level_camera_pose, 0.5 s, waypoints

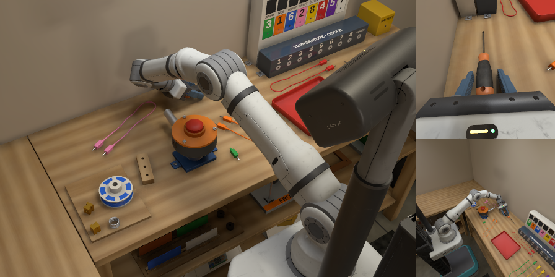R -16 1051 1265, 67 62 42, 53 0 -85, 50. Base. Camera 1920, 2 71 71, 100 -2 0
R496763566567562542553500415050 B500500500

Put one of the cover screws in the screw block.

R496761566567562541553500415050
